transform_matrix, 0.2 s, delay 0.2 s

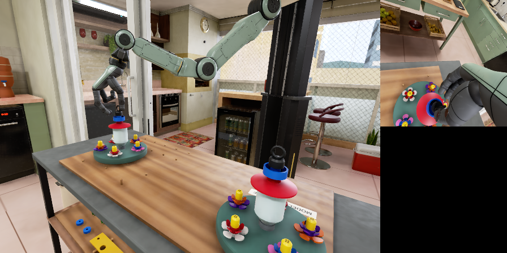R 760 29 209, -28 6 -96, 94 -20 -29, 34, tips 17 29 149, 31 82 150, 9 82 150, -13 48 80. Base. Camera 725 826 345, -33 -91 -26, -94 33 3
matrix: 0.213 0.935 -0.283 0.760 0.977 -0.203 0.064 0.029 0.002 -0.290 -0.957 0.209; gripper: 0.034; thumb: 0.017 0.029 0.149; index: 0.031 0.082 0.150; middle: 0.009 0.082 0.150; ring: -0.013 0.048 0.080
base: 0.000 0.000 0.000

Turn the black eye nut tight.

matrix: 0.054 0.955 -0.291 0.778 0.999 -0.052 0.016 0.039 0.000 -0.291 -0.957 0.209; gripper: 0.022; thumb: 0.023 0.031 0.149; index: 0.031 0.081 0.150; ring: -0.013 0.048 0.079
base: 0.000 0.000 0.001
